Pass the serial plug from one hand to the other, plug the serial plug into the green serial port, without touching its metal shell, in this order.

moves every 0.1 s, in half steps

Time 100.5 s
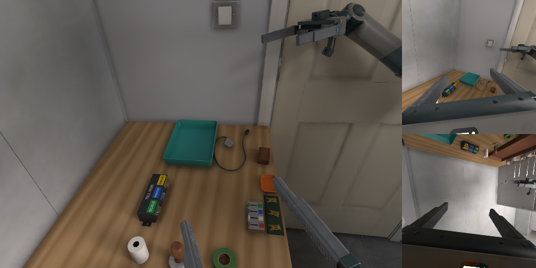C536 R551546416410507457541482411128e679580411 L507570301474507596592472527128e600567196

R502498499500500500490 L502498499500500500492
R493518498512504497500 L500502506490502502500
R477546496530508494491 L495506519475506501492
R460580497551514488500 L490514534457508504500
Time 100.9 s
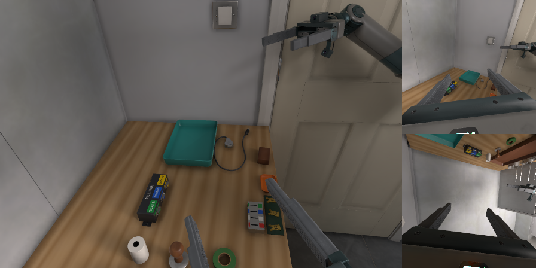C536 R549550416409512460539489409109e679580411 L506570303475514596593475528112e597565194

R445606496568516482490 L487518544445512507491
R437622499579516477500 L485520549439512509500e316372431
R439628503586512472491 L484520552441512513492
R445626507588508467500 L482520552444510516500
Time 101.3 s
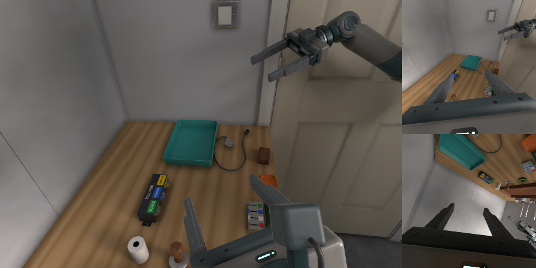C536 R539569415410536477533523408090e676579411 L504574310480542589595488527095e571548183

R451622511588504463490 L479520551447508519492
R456616513587500459500 L476520548452508521500
R459614516585496453490 L473520545456508524492
R464608517581492450500 L472522543460508524500e385492558
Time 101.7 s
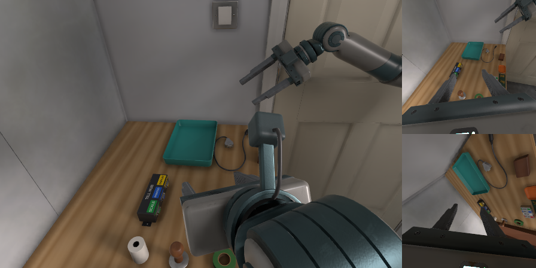C536 R531588417420560499542554427070e666578411 L500578318479561576597505523079e551544188

R467606520580488447491 L473522545465510525492e393492562
R472602522576484442500 L474524547470512527500e404494562
R475600525574482438493 L472526550474514527494e416500564
R478596526568480434500 L473528552478516530500e427508566
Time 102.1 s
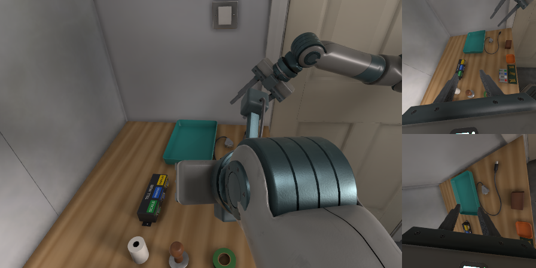C536 R526605420441578522565562456054e651572412 L495582326474569567596522515065e536544197

R482594524565478431500 L470530555480518532500
R483594528562476428500 L470534559485524532500
R486594529558472425500e359436459 L468538566490530534500
R488590530550474426500 L469544573494536535500
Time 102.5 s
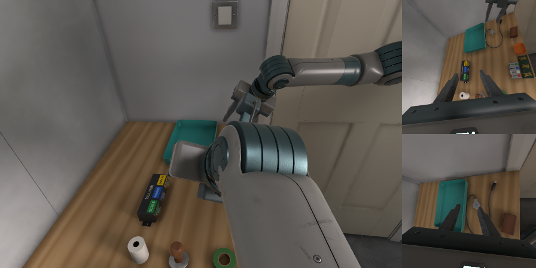C536 R522621424468584543590542485054e631564408 L490588335470570565592539500065e527547207

R492584529541476434500 L469548575499542535500
R497574525529482448500 L473546573502544532500
R499562520518488465500 L477542567505544528500
R503544512511492478500 L486530551506536521500
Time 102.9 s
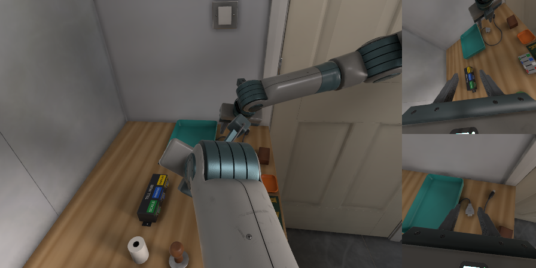C536 R521633428487583555599516498054e614557398 L485596346474565571582554480065e522549215

hold
L498506512
hold
hold
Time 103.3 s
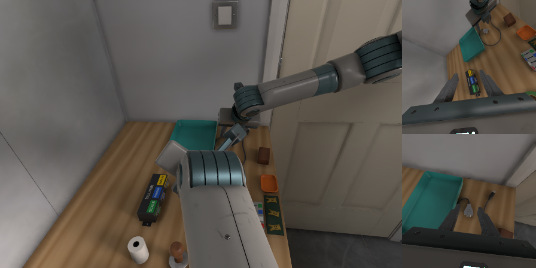C536 R521635429489582556599513500054e611556395 L484598349477563574578557476065e520548216

hold
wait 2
L504496500
R506496500 L506494500
hold
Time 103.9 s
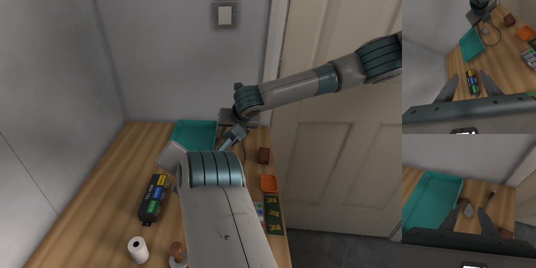C536 R521635429489582556599513500054e611557395 L484597349477563574578557476065e520548216

L506496500
hold
hold
R501518504500498500496
R499536509500494500493
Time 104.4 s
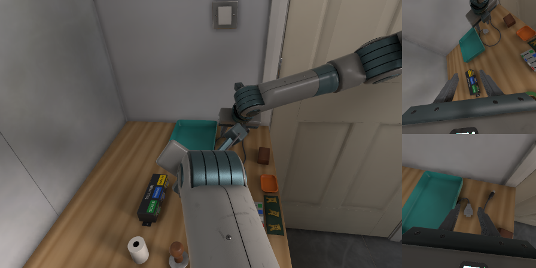C536 R521635429489582556599513500050e612557395 L485597349477563574578557476065e520548216

R500552511
R500552511500492500500
R501544508
R500534506500494500500
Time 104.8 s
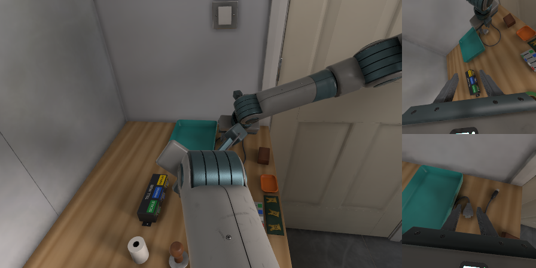C536 R521643431487582555599513504047e610557391 L485597349477563574578557476065e520548216

hold
hold
hold
R504498500
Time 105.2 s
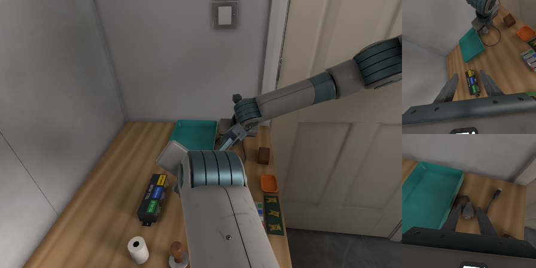C536 R520646431486582555599513505047e609557390 L485597349477563574578557476065e520548216

R504498500501500502460
R504498500501500502460
R504498500500500500467
hold
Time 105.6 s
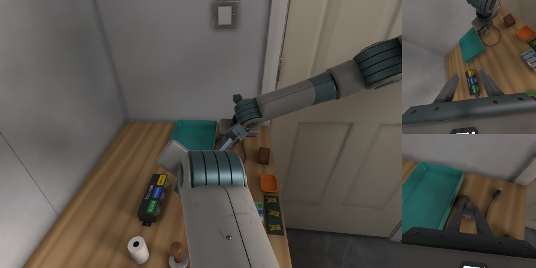C536 R520646431486582555599513505033e609557390 L485597349477563574578557476065e520548216

hold
hold
R504470499 L501504508501506502496
R503442497500498500500e517494538 L498510518502514506492
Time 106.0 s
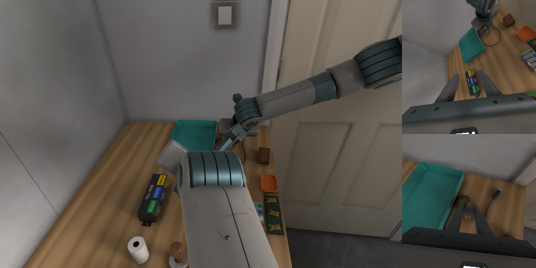C536 R520644431486582555599513505032e609557390 L485598349478563575578557475057e520548217

R499414487505482496500e531494561 L495520530506526509500
R495402472510462492500e538492569 L492528540506534510496
R489408451516438487500e541494565 L490530540508536510500
R483418431523422487500e541494561 L491526536508534510496
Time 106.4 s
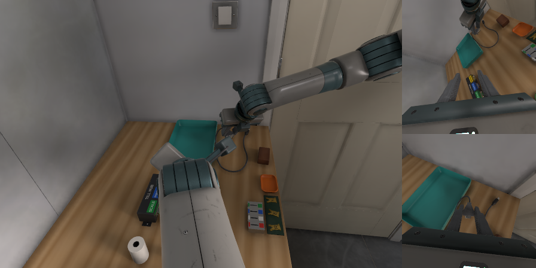C536 R519631427478580556596508526032e615557401 L483602356488559580570562464049e515545221

R480434418527412487500e539492555 L492522529507530508500
R475444409529408491500e535488555 L493518524507526506496e468484539
R471450406527406493500e530482555 L494518522504524505500e479498539
R467456406526404496500e526474554 L494516524504522505496e487512537
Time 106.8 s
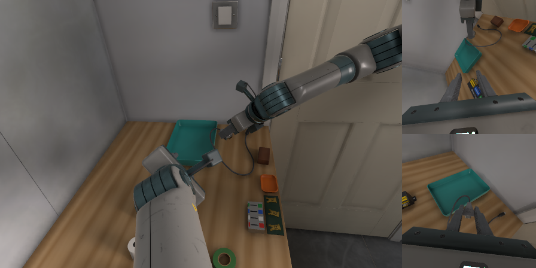C536 R515622413455573551573497569032e622556410 L482606359498556583562565457041e509541226

R464462404526404500500e523470551 L497516525504522505500e498526538
R461464408527404502500e517462549 L499514524506520504496e504534537
R459470409527404504500e510458546 L501514523505520502500
R456472410528404506500e501452540 L502514521505520502497
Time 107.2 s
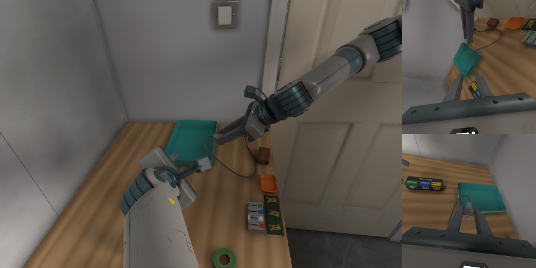C536 R508617399433567533531485594032e625551417 L481609363506554584556568452034e509545231

R453478413528404506500e490446534 L502514521503520503500
R450484417531404507500e475440525 L502514521503520503500
R444490425533406508500e458434513 L502514521503518501500
R439498432538408509500 L502514521503516501500
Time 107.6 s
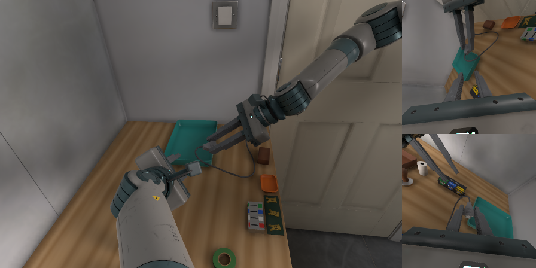C536 R500615387421561506483468593032e622542422 L480611366515553584550569448034e511551238

R432504443544414508500 L503514518503514501500
R433510456547424509500 L505512517503512501500
R437510467544438508500 L504508516
R448510478540454508500 L505506513
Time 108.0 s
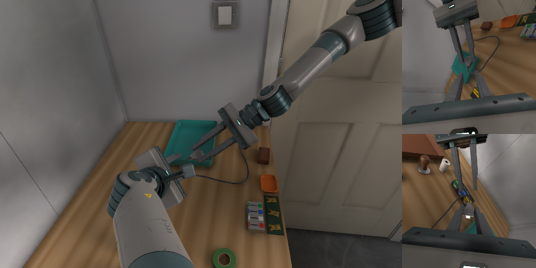C536 R489617380419558488452447570032e612534418 L480614369520552583547570446034e511554243

R465506488528470506500 L503504507500502500500
hold
L504498500
hold
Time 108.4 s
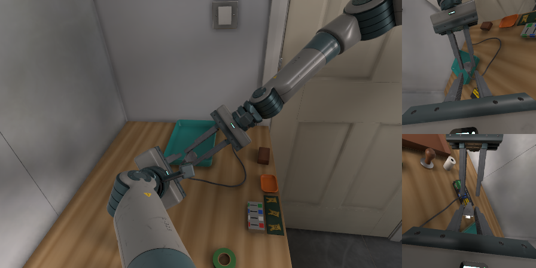C536 R486618379419557486447440560032e608533414 L481614370520552583546570445034e511555244

hold
hold
L504506511500500500497
L505514524500500500495
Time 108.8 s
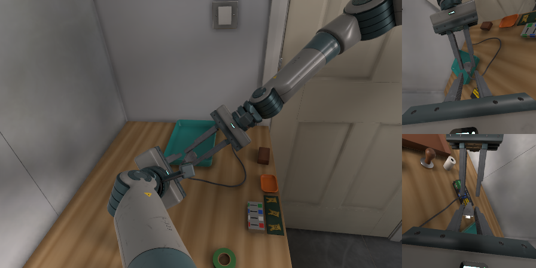C536 R485618379419557486447440560032e607533414 L481615370520552583546570445034e511555245

L506520532
L504518533500498500500
L505514528
L504512520
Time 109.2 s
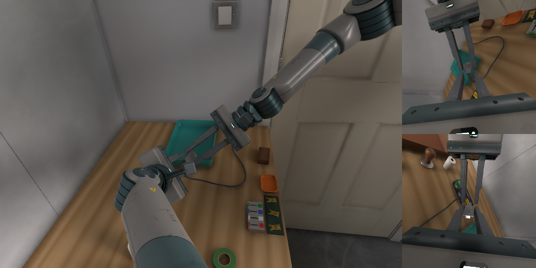C536 R485618379419557486447440560032e607533413 L481618375520552583547569445029e512558250

hold
L502502506500500500500
hold
L503498501
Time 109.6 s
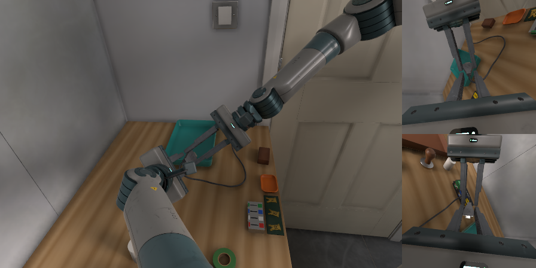C536 R485618379419557486447440560032e607533414 L481619376520552583547569446029e512559252

hold
L504496500500500500471
hold
hold
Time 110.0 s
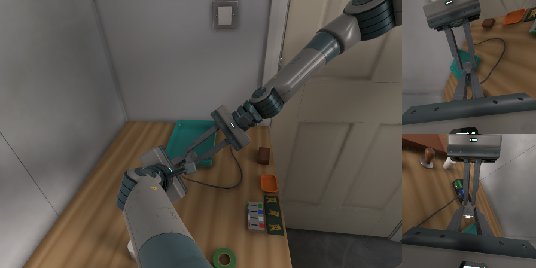C536 R486618379419557486447440560033e608533414 L481619376520552583547569445012e512559252

hold
hold
hold
hold
hold
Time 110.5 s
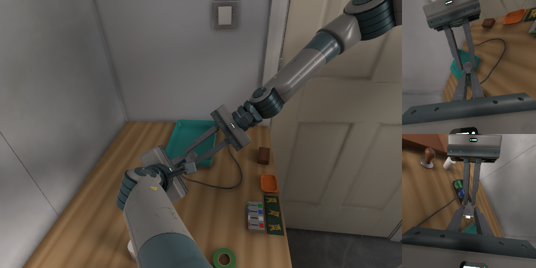C536 R486618379419557486447440560033e608533414 L481619376520552583547569445012e512559251

R502498499500500500522
hold
hold
hold
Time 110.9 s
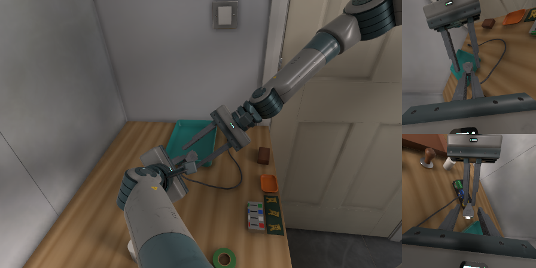C536 R485618379419558486447440560055e607533413 L481619376520552583547569445012e512559252

R518484497 L502498499
R543462494
R561444495500500500503 L501496497502492493500
R565438500 L499494496502480478500
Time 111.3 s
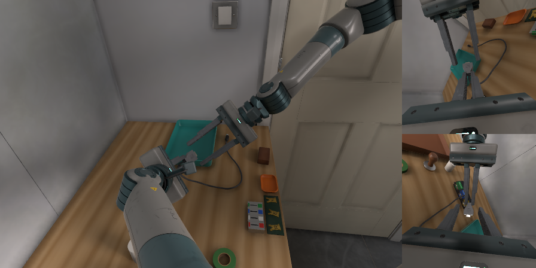C536 R491613378419558486447440560058e610530418 L481619376520551584549569446012e512559252

R554450506 L497492493505462464500
R539464512 L494492490509446451500
R523480515498500501504 L490496487512432450500
R513488516 L490500485514424454500
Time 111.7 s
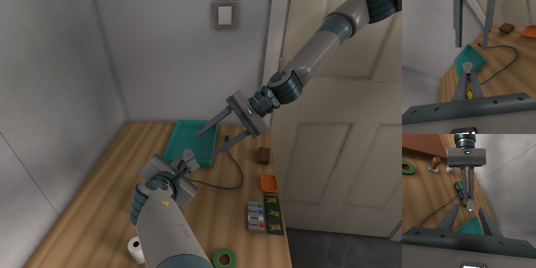C536 R497608380419557486447440560062e615525425 L480618375507544589577555467012e515561246

R509494518 L491504484513426463500
R506496515 L496504484512436471500
R505498513500498500503 L501502487512446480500e455442490
R503498512 L500504485509452486500e447436506
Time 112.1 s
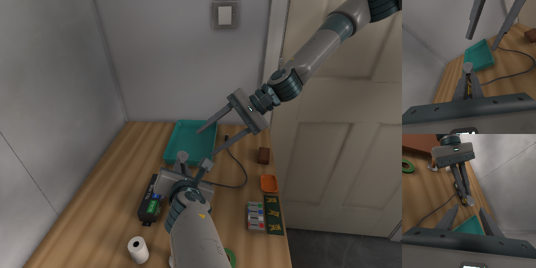C536 R497607382419557485447440560065e616525427 L479619373482539590590543499012e514557239

R503500512 L498510479507450486500e457450515
R503502512 L495518472505440485500e480482519
R503502514500500500504 L497524467505432485500e502514521
R503502514 L500530461505426485500e519540527
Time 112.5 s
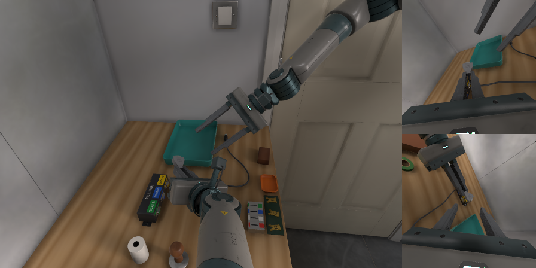C536 R497608384420557485446440560069e617525427 L478622370458538582589535529012e510551241

R501502514 L503536458504424483500
R501504514 L505538457504422483500
R500504515 L506540455505422481500
R500506515 L509544451505420481500
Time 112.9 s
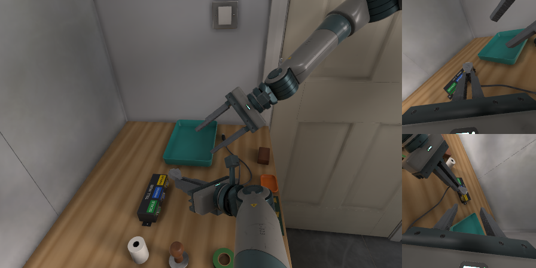C536 R497609387420557485446440560069e617525427 L478628363432542561573526563012e515560246

R500506515 L510546449508418477500
R500506515 L513552447511416474500
R498506518 L513558447515418473500
R497506520 L510560449519422471500
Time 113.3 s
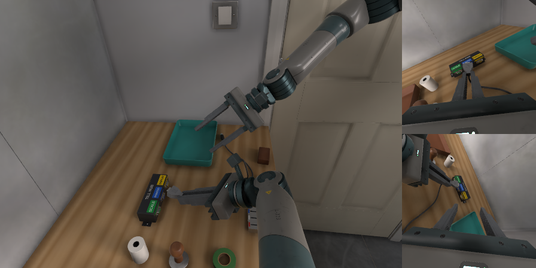C536 R496610389420557485446440560069e617526427 L479637355419549531542513590012e525573254

R497508520 L502558456519432473500
R497508519 L489548468517448478500
R498506516 L485536478513466484500
hold
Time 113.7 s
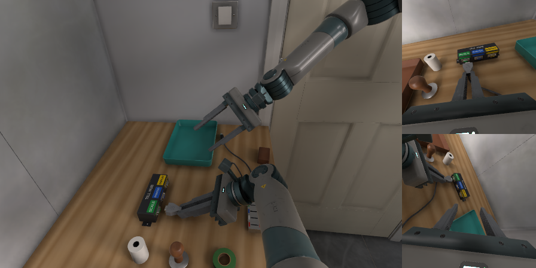C536 R495612392420557485446441560069e617526427 L478644350419557513517501599012e532579260

R502500506 L493508494505492496500
hold
hold
hold
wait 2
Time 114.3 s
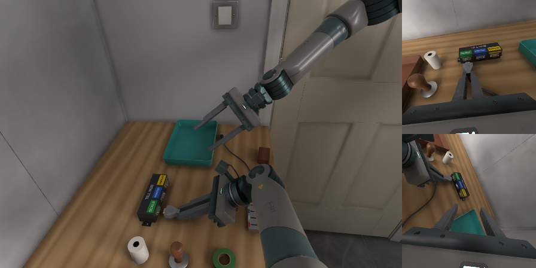C536 R495612393420557485446440560069e617527427 L477645350419558512515499599012e533579261

L498496501
L494494500498498501500
L489494500
L489496500
